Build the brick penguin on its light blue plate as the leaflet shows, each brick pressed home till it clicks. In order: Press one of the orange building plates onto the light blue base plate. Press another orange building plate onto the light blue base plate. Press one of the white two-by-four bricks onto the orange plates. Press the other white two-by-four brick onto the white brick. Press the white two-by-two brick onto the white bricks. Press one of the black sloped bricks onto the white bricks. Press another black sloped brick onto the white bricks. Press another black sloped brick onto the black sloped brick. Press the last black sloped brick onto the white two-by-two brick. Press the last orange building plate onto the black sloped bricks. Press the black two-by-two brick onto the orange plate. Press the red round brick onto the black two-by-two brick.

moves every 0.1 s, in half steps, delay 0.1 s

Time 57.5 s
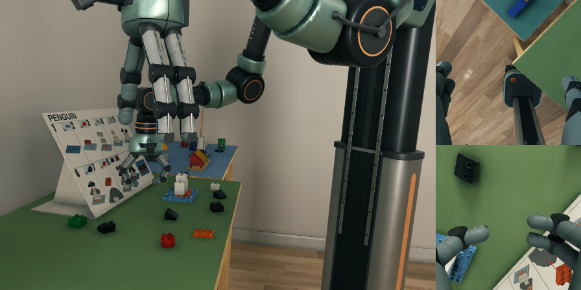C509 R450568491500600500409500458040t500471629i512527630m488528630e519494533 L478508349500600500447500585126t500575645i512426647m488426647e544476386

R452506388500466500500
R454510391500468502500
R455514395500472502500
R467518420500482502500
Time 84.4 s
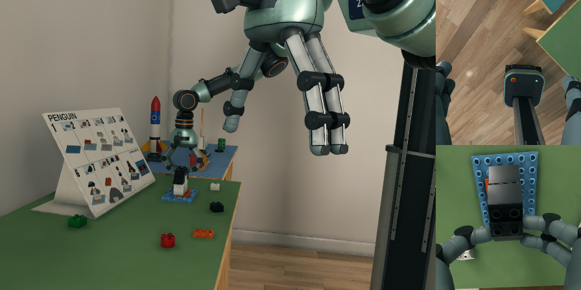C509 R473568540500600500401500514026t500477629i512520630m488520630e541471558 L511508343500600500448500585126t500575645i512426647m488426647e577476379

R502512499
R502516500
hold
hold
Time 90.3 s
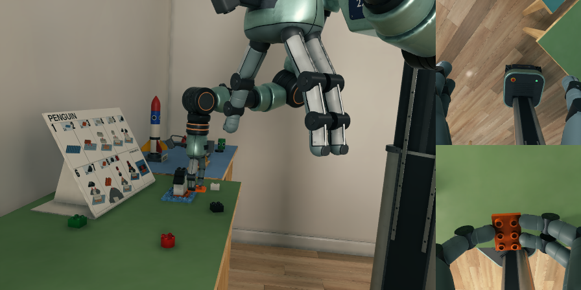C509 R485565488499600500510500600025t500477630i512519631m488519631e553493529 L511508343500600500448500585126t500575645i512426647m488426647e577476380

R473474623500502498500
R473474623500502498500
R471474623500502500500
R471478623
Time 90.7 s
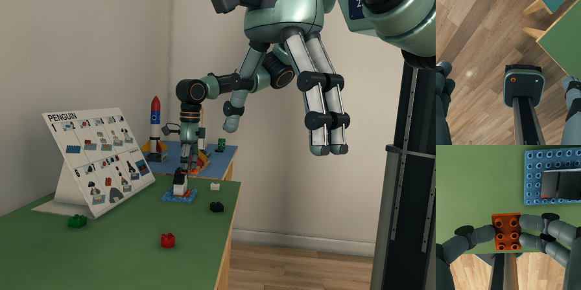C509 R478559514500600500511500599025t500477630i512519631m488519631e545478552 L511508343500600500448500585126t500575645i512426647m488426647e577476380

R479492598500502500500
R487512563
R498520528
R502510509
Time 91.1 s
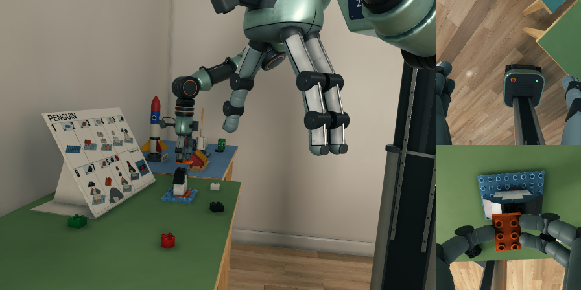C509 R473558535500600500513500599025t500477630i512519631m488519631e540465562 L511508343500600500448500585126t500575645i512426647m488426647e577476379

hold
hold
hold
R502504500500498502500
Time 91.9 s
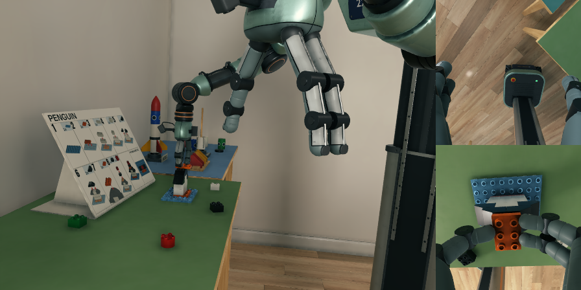C509 R472562537500600500512500599025t500477630i512519631m488519631e540468560 L511508343500600500448500585126t500575645i512426647m488426647e577476379

hold
R502498499m500495498
R505498497
R506498499
R505500503
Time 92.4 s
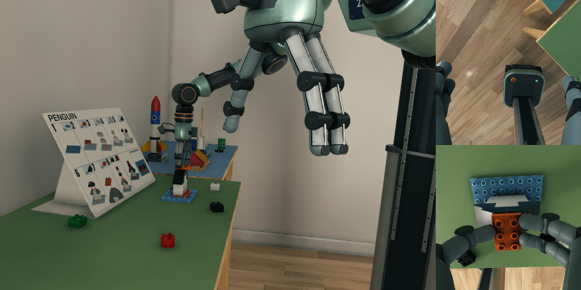C509 R472563536499600500512500599025t500477630i512519631m488519631e541469560 L511508343500600500448500585126t500575645i512426647m488426647e577476379

R503504503
R501510502
R502514500
R502516500
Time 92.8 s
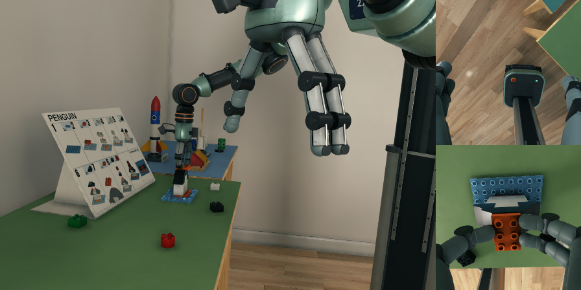C509 R473563536499600500512500599025t500477629i512519631m488519630e541469559 L512508343500600500448500585126t500575645i512426647m488426647e577476380

hold
hold
R502504500t500504499i500498500m500497499
R502498500t500501500i500499500m500499500
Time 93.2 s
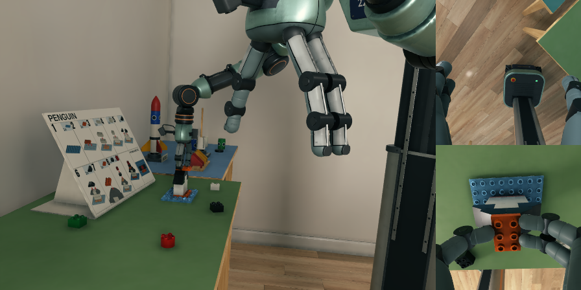C509 R473564536499600500512500599026t500476629i512519630m488519630e541470559 L512508343500600500448500585126t500575645i512426647m488426647e577476380

R502496500t500499500i500501500m500501500
R502492500t500498500i500502500m500502500
R502474500t500496500i500504500m500504500
R507454496500498500500t500494500i500508500m500508500
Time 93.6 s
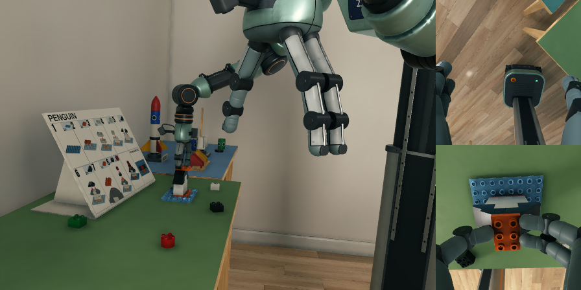C509 R472563537500600500512500599028t500475629i512520630m488520630e541469559 L511508343500600500448500585126t500575645i512426647m488426647e577476379

R530450470502490500500t500496500
R554462443500480500500
R568492428500472500500i500503500
R573518425500468500500
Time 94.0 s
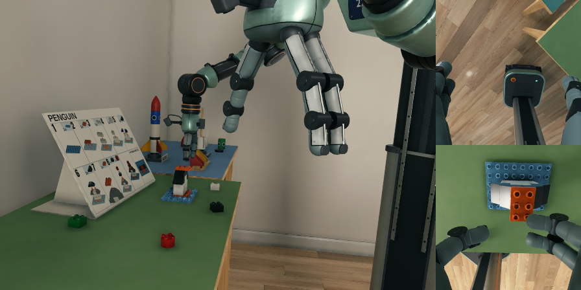C509 R480555529499600500502500600039t500471629i512527630m488527630e541461565 L511508343500600500448500585126t500575645i512426647m488426647e577476379

R572538422500466500500
R569548426500464498500
R566552429500468500500
R561554434500472500500
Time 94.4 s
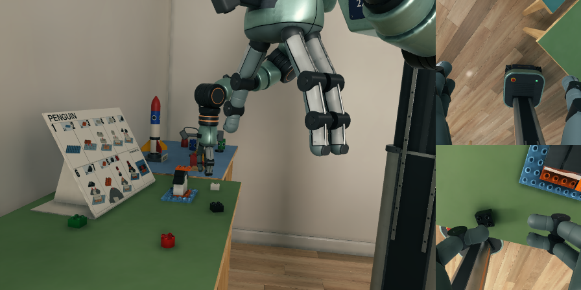C509 R494564513500600500477500597040t500470629i512528630m488527630e553475558 L511508343500600500448500585126t500575645i512426647m488426647e577476379

R544550453500480500500
R527540473500488500500
R512522491
hold
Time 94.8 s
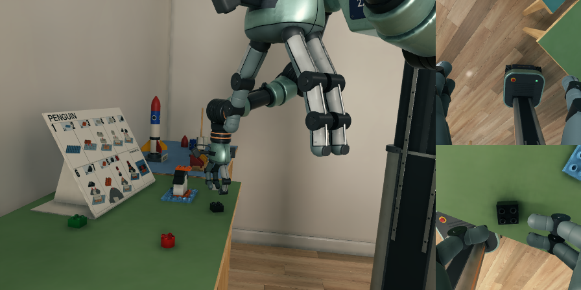C509 R502573505500600500465499594040t500470629i512528630m488527630e564486546 L511508343500600500448500585126t500575645i512426647m488426647e577476380

hold
hold
R501524502
R502548500
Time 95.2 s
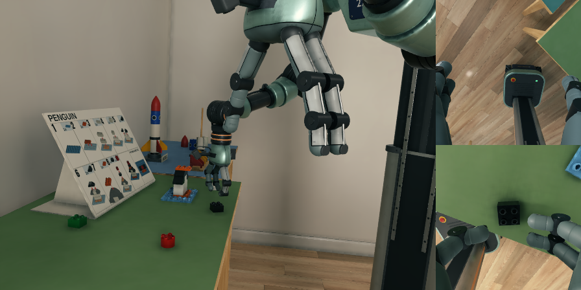C509 R502574505499600500465500594040t500470629i512528630m488527630e565487545 L511508343500600500448500585126t500575645i512426647m488426647e577476380

R502552499
R500544498
R502526500
hold
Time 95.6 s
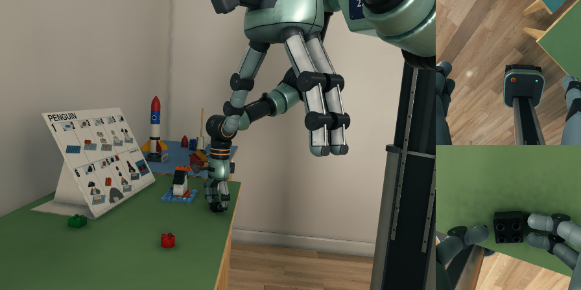C509 R502585505500600500465500594040t500470629i512528630m488527630e565490539 L511508343500600500448500585126t500575645i512426647m488426647e577476380

hold
hold
R502498500t500506500i500496500m500496500
Rt500507500i500495500
Rm500496500
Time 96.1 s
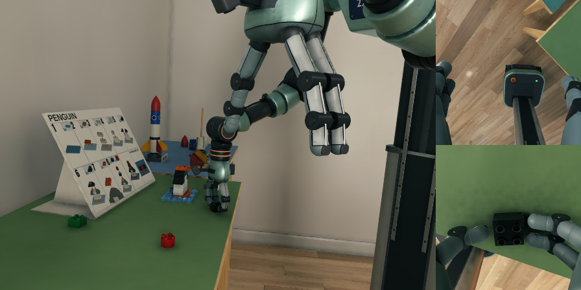C509 R502585505500600500465500594039t500471629i512528630m488527630e565491538 L511508343500600500448500585126t500575645i512426647m488426647e577476380

Ri500495500m500496500
Rt500499500i500495500m500496500
Rt500497500i500500501m500500501
Rt500503498i500497499m500497499
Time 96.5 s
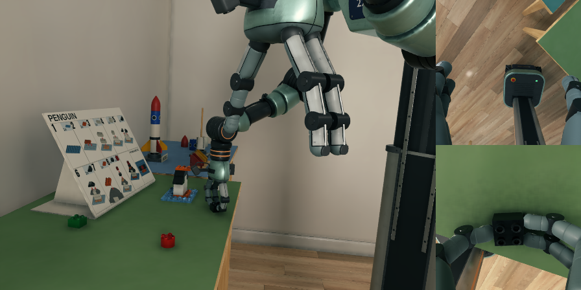C509 R502585505500600500465500594029t500476630i512522631m488523630e565491538 L511508343500600500448500585126t500575645i512426647m488426647e577476380

Rt500510495i500493497m500493497
R502494500t500514493i500489494m500489494
R502472500t500511495
R497444503500504500500t500513495i500488495m500488496
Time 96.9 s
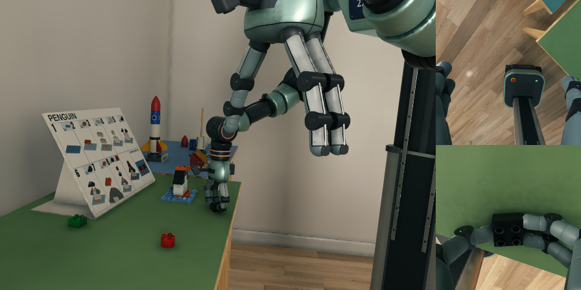C509 R502585505500600500465500594027t500477628i512521630m488521630e565490539 L511508343500600500448500585126t500575645i512426647m488426647e577476380

R483418519500512500500t500513494
R467406537500522500500
R450406554498528500500
R441420566498532500500
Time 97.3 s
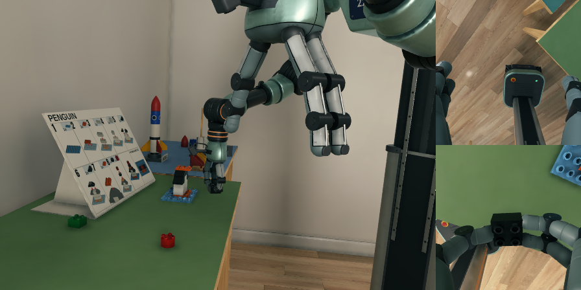C509 R498569509499600501474499596026t500477629i512520630m488520630e561483550 L511508343500600500448500585126t500575645i512426647m488426647e577476380

R431430574500534500500
R428442578500534500500
R424460581500532500500
R430482578500528500500
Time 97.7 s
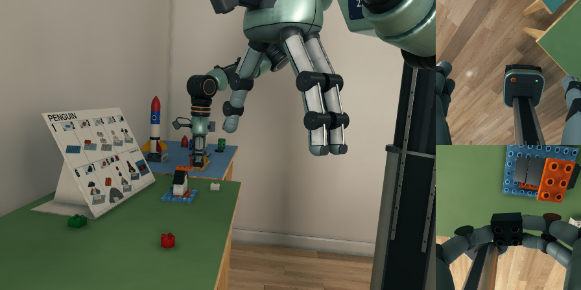C509 R484555524500600500498500600026t500477629i512520630m488520630e544463565 L511508343500600500448500585126t500575645i512426647m488426647e577476379

R449508558500520500500
R475528529
R496526507502502500500
hold
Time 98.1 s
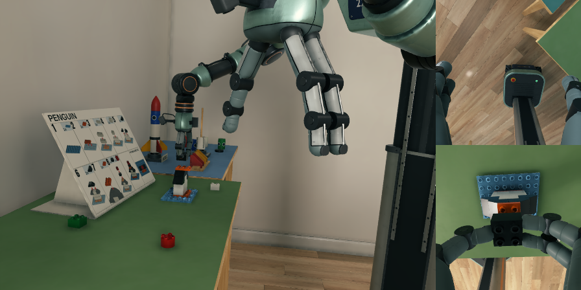C509 R472556536500600499512500599026t500477629i512520630m488520630e539462564 L511508343500600500448500585126t500575645i512426647m488426647e577476379

hold
hold
hold
hold
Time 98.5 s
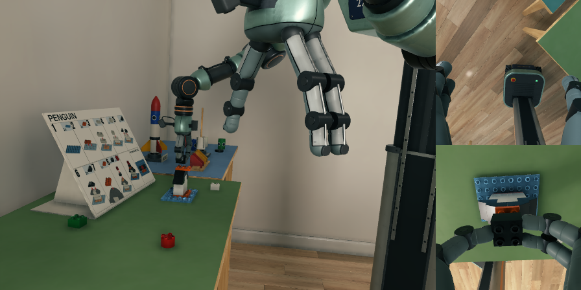C509 R472557536500600500512500599026t500477629i512520630m488520630e539464563 L511508343500600500448500585126t500575645i512426647m488426647e577476379

R502506500
R502514500498500501500
R502512500
R502508500500500500500
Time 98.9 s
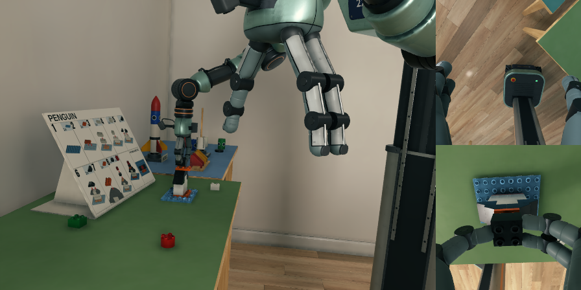C509 R472560536500600500512500599026t500477629i512520630m488520630e540466562 L511508343500600500448500585126t500575645i512426647m488426647e577476379

hold
R500500498
hold
R505498497
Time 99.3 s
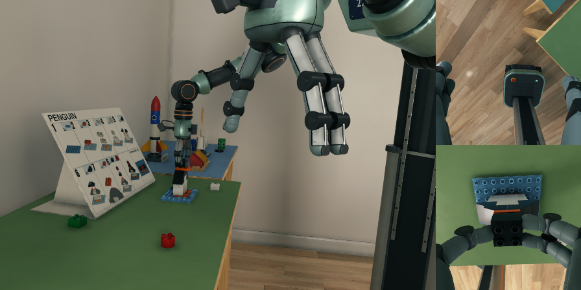C509 R472560536500600500512500599026t500477629i512520630m488520630e540467561 L511508343500600500448500585126t500575645i512426647m488426647e577476379

R506498499
R505500503
R503504505
R501510502
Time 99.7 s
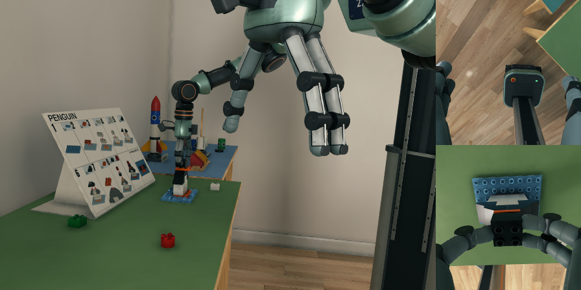C509 R472561536500600500512500599026t500477629i512520630m488520630e540467561 L511508343500600500448500585126t500575645i512426647m488426647e577476379

R502512500
R502514500
R502512500
Ri500489497
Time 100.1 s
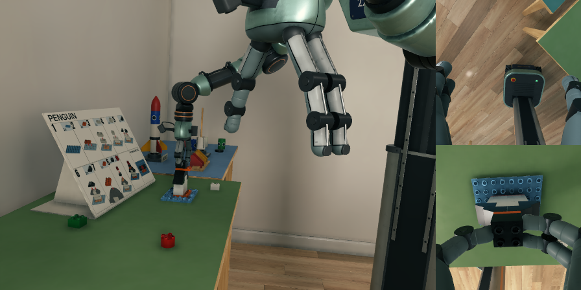C509 R472562536500600500512500599026t500477628i512520629m488520629e540468560 L512508343500600500448500585126t500575645i512426647m488426647e577476380

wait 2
R502504500t500507497i500494498m500494498
R502498500t500499500i500499500m500499500
R502496500t500498500i500501500m500501500
R502492500t500497500i500503500m500503500
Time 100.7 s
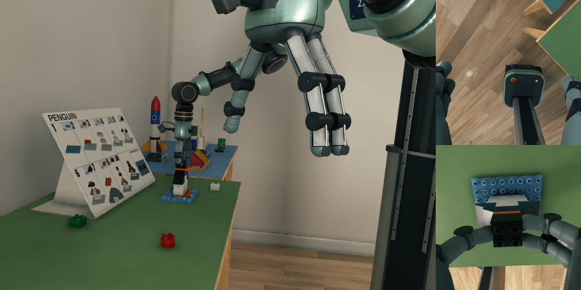C509 R472561536500600500512500599027t500476628i512520630m488520630e540468560 L511508343500600500448500585126t500575645i512426647m488426647e577476379

R502472499t500497500i500504500m500504500
R503450488500498500500t500496500i500506500m500506500
R504448449500492500500t500497501
R506464405500486500500m500503501
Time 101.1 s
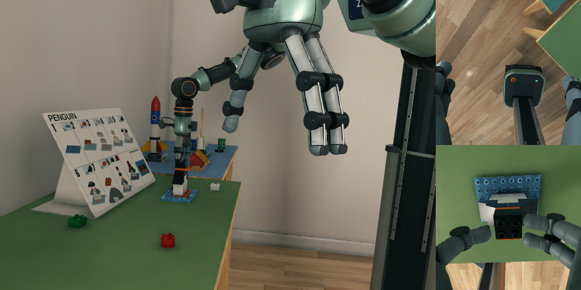C509 R472556536500600500512500599035t500473628i512524630m488524630e539463563 L511508343500600500448500585126t500575645i512426647m488426647e577476379

R503482380500480500500m500502501
R503496373500478500500
R505508374500476500500
R505516374500474500500
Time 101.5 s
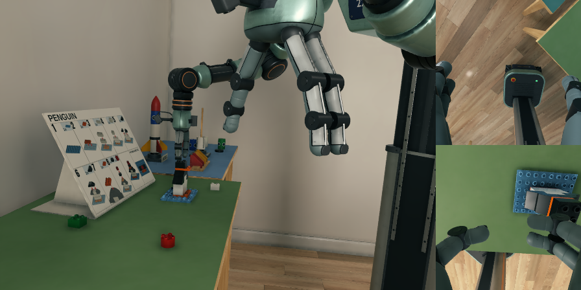C509 R473552513500600500499500600040t500471629i512528630m488528631e540476552 L511508343500600500448500585126t500575645i512426647m488426647e577476379

R504522376500472500500
R505526374500472502500
R506528378500474502500
R506532378500474500500
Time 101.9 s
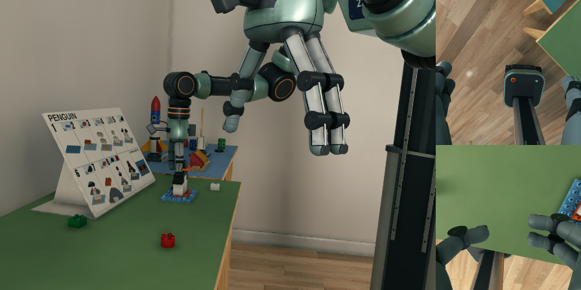C509 R473557487500600500479500598040t500471629i512528630m488528631e543492526 L511508343500600500448500585126t500575645i512426647m488426647e577476380

R503534380500474500500
R504536378500476502500
R505536384500478502500
R505538390500480502500
